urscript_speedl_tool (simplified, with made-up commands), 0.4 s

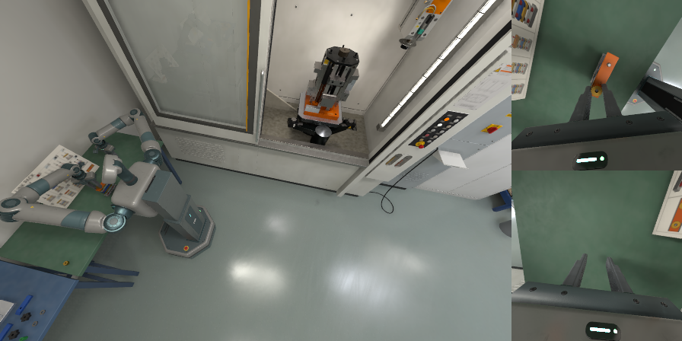R -1158 1382 942, 0 100 0, -98 0 20, 46. L -1139 1327 630, -1 100 0, 93 1 36, 26. Base. Camera 1460, 5 85 52, 100 -5 0

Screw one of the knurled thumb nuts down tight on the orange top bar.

right: speedl(in_tool([0.000, 0.000, 0.000, 0.00, 0.00, 0.00]), a=5)
right: rq_move(163)
left: speedl(in_tool([0.000, -0.001, 0.003, 0.02, 0.00, 1.99]), a=5)
left: rq_move(227)
set_base([0.000, 0.000, 0.000])
